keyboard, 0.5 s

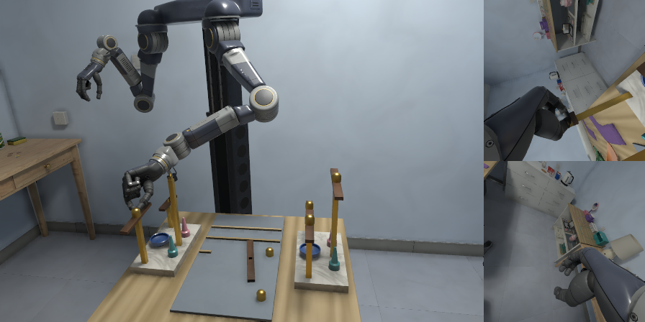R -633 211 1446, 0 100 0, -68 0 -73, 30, tips 15 24 125, 24 70 126, 7 69 125, -10 40 66, -21 39 59. L -302 416 821, 13 44 -89, 99 0 14, 0, tips 16 -42 121, 19 -51 123, 6 -46 62, -11 -43 56, -22 -42 51. Base. Camera 605, -2 34 94, 100 5 0

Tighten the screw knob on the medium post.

R> x1 L> z21 thumb -3 30 7 index -5 -28 7 middle 0 2 11 ring 0 3 6 little 1 3 8
